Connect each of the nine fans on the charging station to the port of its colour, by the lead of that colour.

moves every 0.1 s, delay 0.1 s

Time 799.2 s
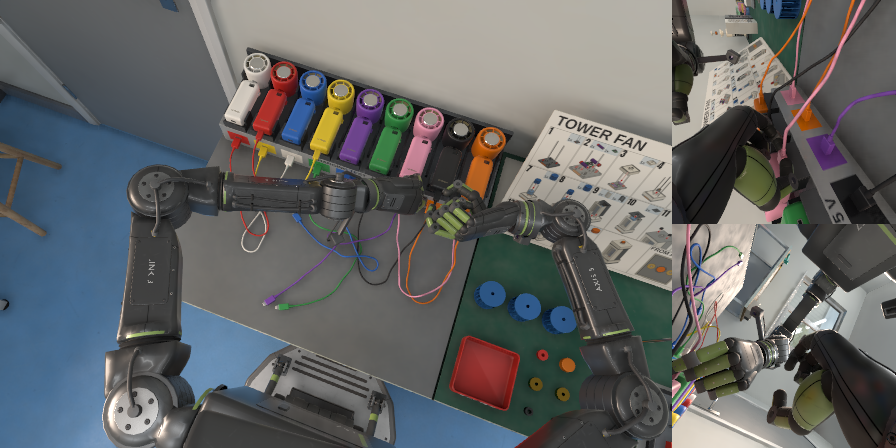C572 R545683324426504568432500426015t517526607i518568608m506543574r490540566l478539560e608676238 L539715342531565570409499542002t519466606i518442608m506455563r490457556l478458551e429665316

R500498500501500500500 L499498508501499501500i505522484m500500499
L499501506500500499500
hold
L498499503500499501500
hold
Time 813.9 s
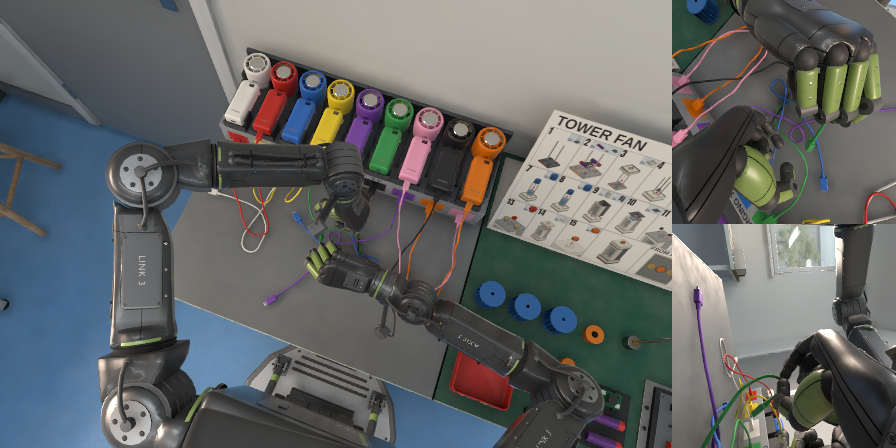C572 R491713307451545574418447478000t518539607i519552608m507545564r490543557l478542552e599699238 L496716323448583520425445537010t517471606i518435607m506456574r490460566l478461560e433642313

hold
L499499499500500500500
hold
L500499500
hold
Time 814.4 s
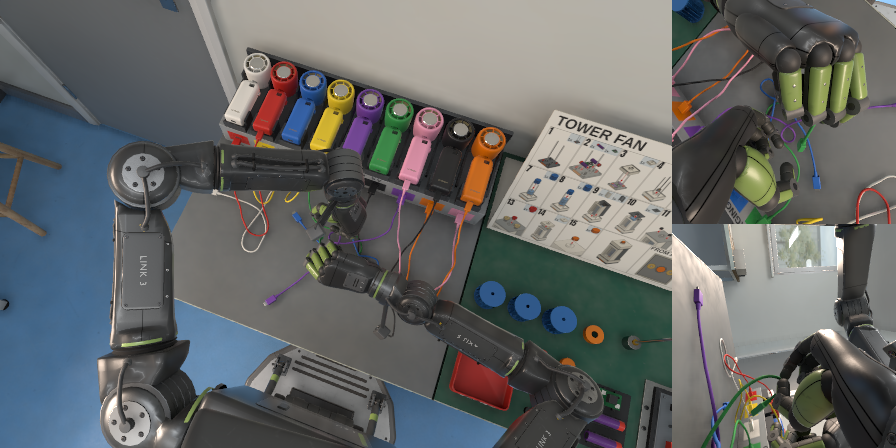C572 R491713307451545574418447478000t518539607i519552608m507545564r490543557l478542552e599699238 L495717322447582521427443538010t517471606i518435607m506456574r490460566l478461560e433642313

R499498499
R498498499
hold
hold
hold
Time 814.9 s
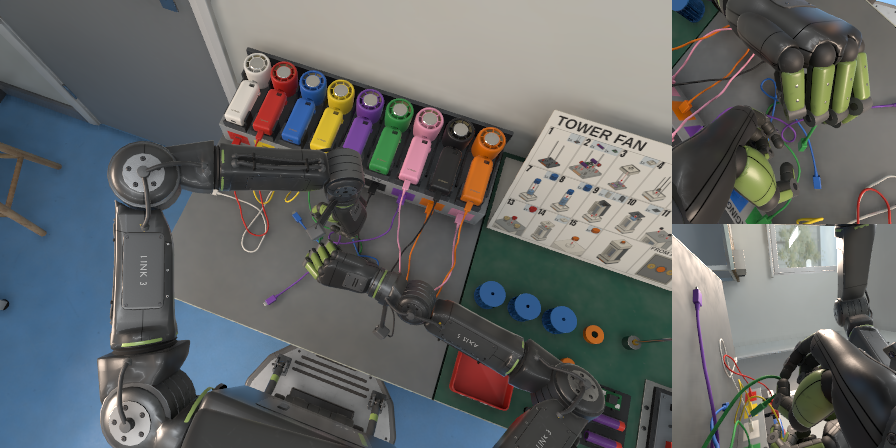C572 R491712307451545574418447478000t518539607i519552608m507545564r490543557l478542552e599698239 L495717322447582521427443538010t517471606i518435607m506456574r490460566l478461560e434642313

R497501498501495497500e492518494 L495499500500495497500
R494504498503490494500 L490500501500490493500
R490506498504487491500t500505497 L484500503501484490500
R488506498505485490500r500500499 L481500504501481488500
R490505498504486491500 L480501504501480487500
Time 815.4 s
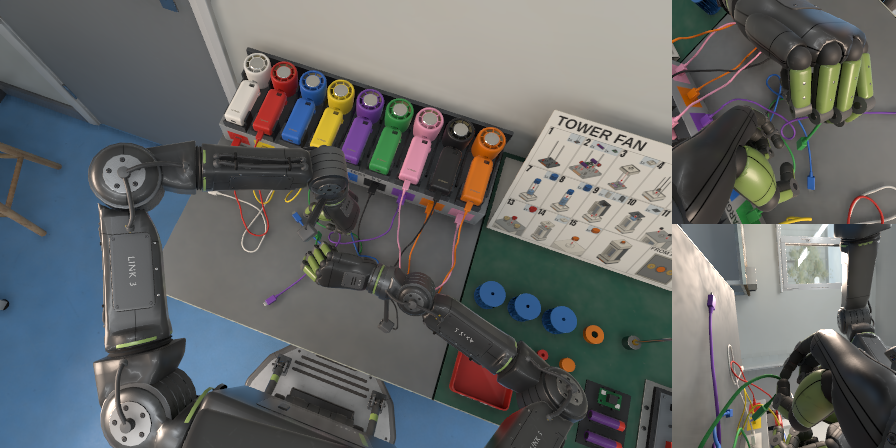C572 R487715306444547568418457462000t518539607i519552608m507545564r490543557l478542552e593705240 L491717323454588512415452523010t517471606i518435607m506456574r490460566l478461560e420643312

R494504498503490493500 L481503502501481488500
R497501499502495496500 L486505496500486492500
L492507491500493496500e484501494
L497504493
hold
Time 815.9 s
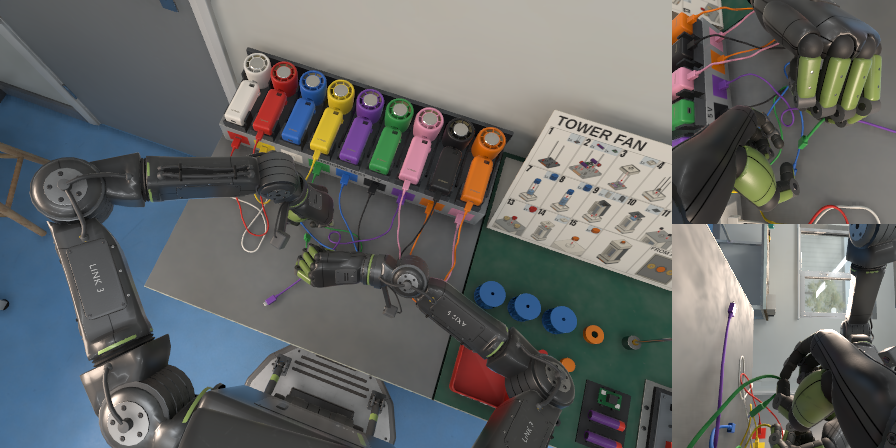C572 R485716306440550563420466450000t518539607i519552608m507545564r490543557l478542552e591705243 L483720322466594503406466500010t517471606i518435607m506456574r490460566l478461560e407645308

R501498499
L500499499
hold
hold
R501499499
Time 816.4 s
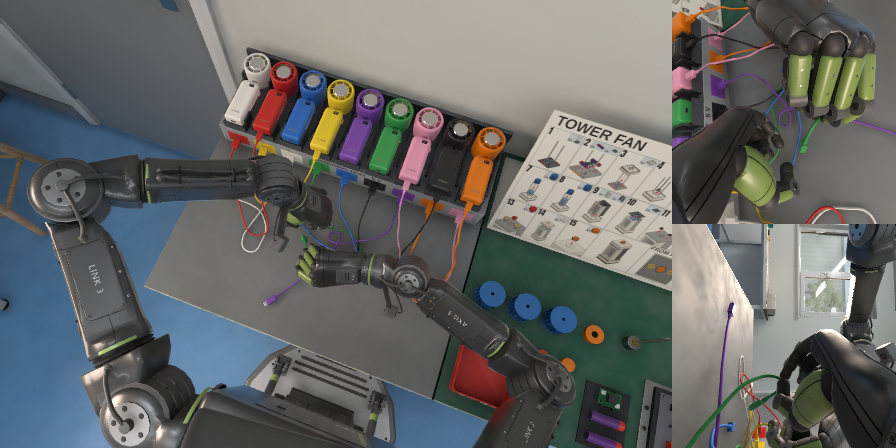C572 R485716306440550563420466450000t518539607i519552608m507545564r490543557l478542552e591704243 L483720321466594503406466500010t517471606i518435607m506456574r490460566l478461560e406645308

hold
hold
hold
L502502497497504503500
L503505494494509507500
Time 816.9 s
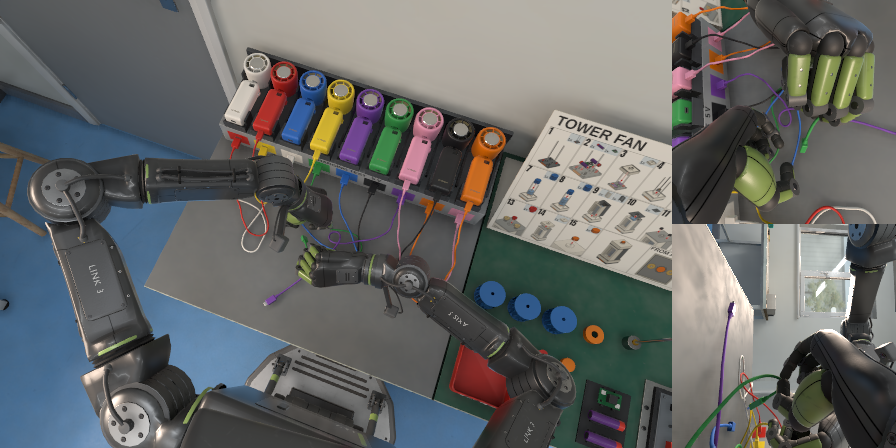C572 R485716306440550563420466451000t518539607i519552608m507545564r490543557l478542552e591704243 L483721321465594503406465501010t517471606i518435607m506456574r490460566l478461560e408645308

L504507492492513510500
L505508491490515512500
L504507492491513510500
L503505494494509507500
L501502496497505504500
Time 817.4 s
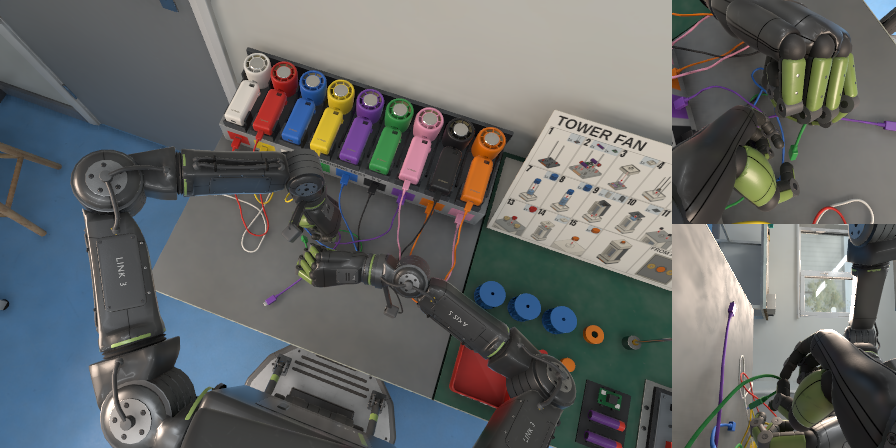C572 R485716306440550563420466451000t518539607i519552608m507545564r490543557l478542552e591704243 L485725318449586498417452529010t517471606i518435607m506456574r490460566l478461560e421648313

hold
hold
hold
L498500497
L497502495
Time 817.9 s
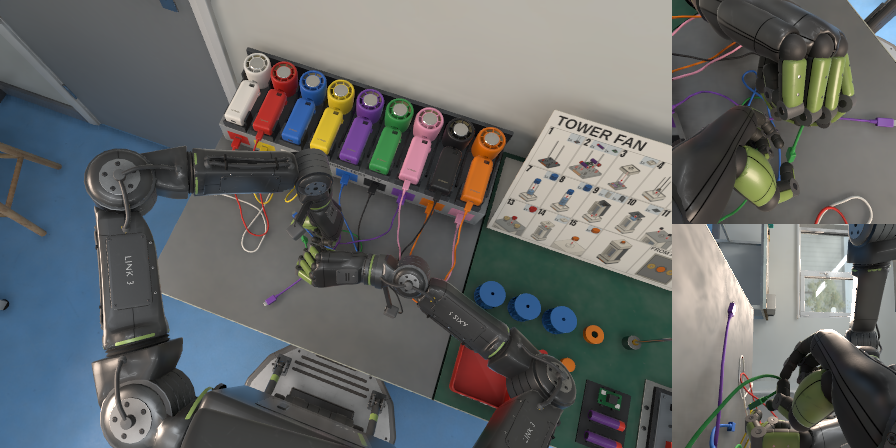C572 R485716306440550563420466451000t518539607i519552608m507545564r490543557l478542552e591704243 L485725317447585498419450532010t517471606i518435607m506456574r490460566l478461560e422648313

L496502494
L496502494
hold
L499500498
Lt500495500i500504500
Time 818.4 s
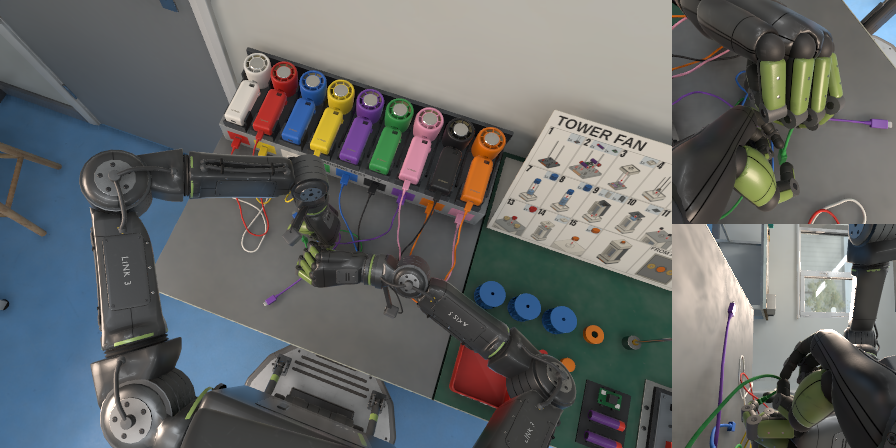C572 R485716306440550563420466451000t518539607i519552608m507545564r490543557l478542552e591704243 L483726315447585498419450532010t517471606i518435607m506456574r490460566l478461560e420649313

L500499499
Li501505500
Lt500498500i501505500
Li501505500
Lt500501499i500501499
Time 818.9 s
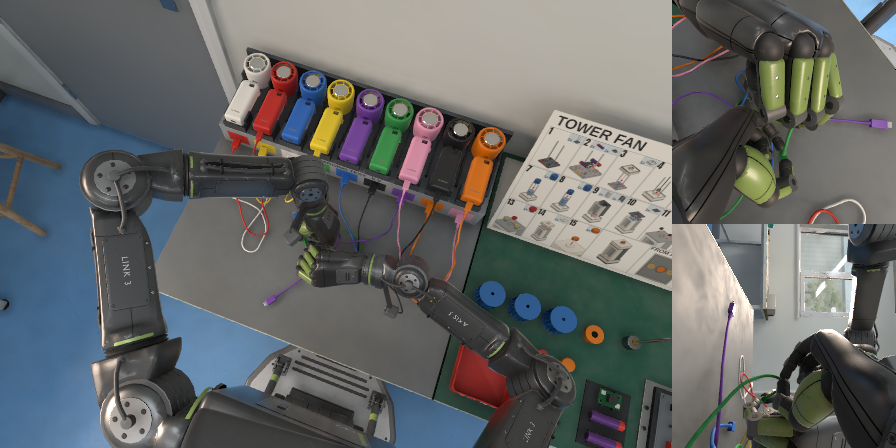C572 R485716306440550563420466451000t518539607i519552608m507545564r490543557l478542552e591705243 L483726315447585498419450532003t517466606i518440608m506456574r490460566l478461560e420649313

Lt501496497i501504497m500500497r500500498l501500498
Lt501491495i501508495r500500497
Lt501490495i501509495m500500497r500500497l501499497
Lt501489495i502511495m500500497r500500497
Lm500500497r500500497l501500497
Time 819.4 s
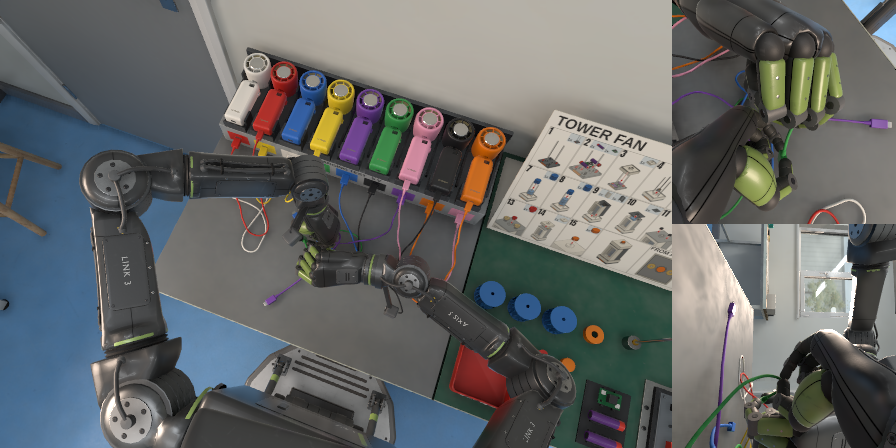C572 R485716306440550563420466450000t518539607i519552608m507545564r490543557l478542552e591704243 L483726315447585498419450532002t518466605i518442607m506456571r490460563l479461557e420649313

Lm500500497r500500497l500500498
Lm500500497r500500497l500500498
Ri500497498r500500501 Lm500500497r500499497l500500498
Rt500502498i500500499m500499502r500500502l501499501
Rt500498499i499505500m500497505r500498504l501497503 Li501511493m500500497r500499498l500499498
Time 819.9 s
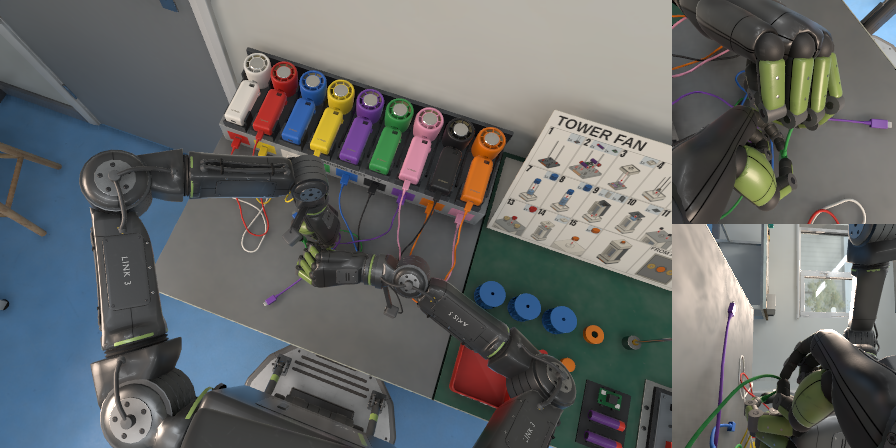C572 R485716306440550563420466451000t518539607i519553608m507545564r490543557l478542552e591704243 L483726315447585498419450532001t518466606i519442608m507456566r490459559l479460554e420649313

Rt500494500i499508500m500497506r500498507l501497505
Ri499508501m500500507l500499506
Ri500504501r500499505 Lm500499498r500499499l500499499
R501498498i500501500m500501503r500500502l500500502
R504493492t500498501r500500501
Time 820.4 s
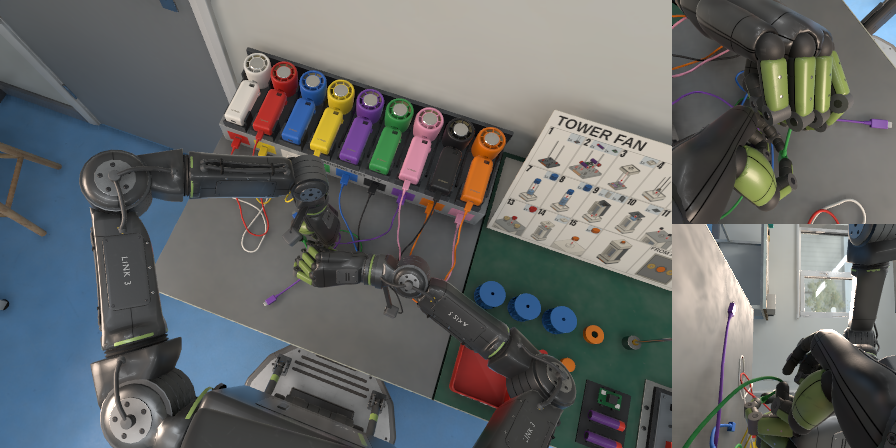C572 R485716306440550563420466451003t518534606i518561608m507543573r490540565l478539559e591704243 L483726315447585498419450532002t518466606i518442608m507456563r490458557l478459552e420649313

R508486485t500497501i500501500 Lr499499499
R512479481503499496500t500498500
R515474480507499491500t500497500i499503500 L500498499501500499500
R518470484512498487500 L502496501504499495500
R521469490515496485500t500498500 L504493503508498490500e484494495
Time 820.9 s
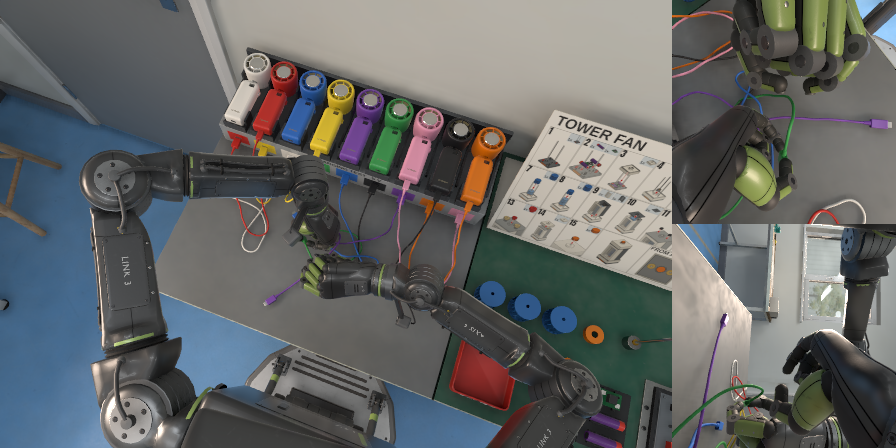C572 R492706298444550566418477448007t518531607i518563608m507543574r490540566l478539559e602691240 L483726315448586499418451531002t518466606i518442608m507455562r489457556l478459551e419648313

R526471500514496490500i500501500 L506489504513496484500e475491491
R530473510513496496500i500501500 L508488506517495480500
R533476516511495501500 L509488506518495479500
R533479520509495505500 L510487506518495479500
R532482523509495507500 L511488508518496479500
